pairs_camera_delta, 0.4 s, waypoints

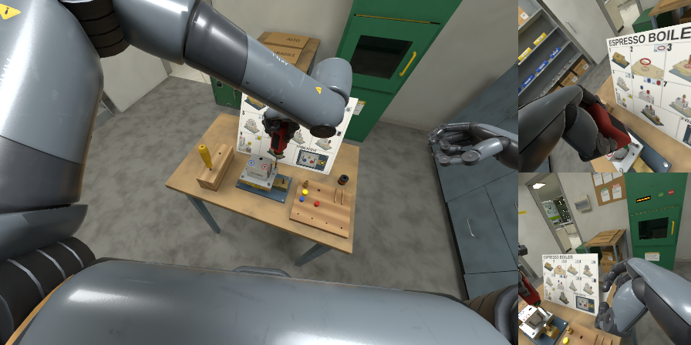R 401 -53 406, -75 21 63, 23 -80 55, 7, tips 17 29 108, 25 63 109, 6 44 74, -13 41 67. L 64 -117 527, 0 57 82, 76 54 -38, 35, tips 15 -19 123, 26 -70 125, 6 -71 125, -14 -43 57. Base. Head 5 56. Camera 1433, 0 -56 -83

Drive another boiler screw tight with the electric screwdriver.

R: position x=+0 y=-1 z=+1 rotation rx=-0.1 ry=+0.0 rz=+0.0 grip=-1 thumb thumb_x=+0 thumb_y=+0 thumb_z=+0 index index_x=+0 index_y=+0 index_z=+0 middle middle_x=+0 middle_y=+0 middle_z=+0 ring ring_x=+0 ring_y=+0 ring_z=+0 | L: position x=-2 y=+5 z=+7 rotation rx=-0.5 ry=+0.3 rz=+0.4 grip=-15 thumb thumb_x=+7 thumb_y=-47 thumb_z=-20 index index_x=-2 index_y=+26 index_z=-10 middle middle_x=+0 middle_y=+24 middle_z=-10 ring ring_x=+0 ring_y=+0 ring_z=+0 | base forward=+0 left=+0 turn_left=+0.0
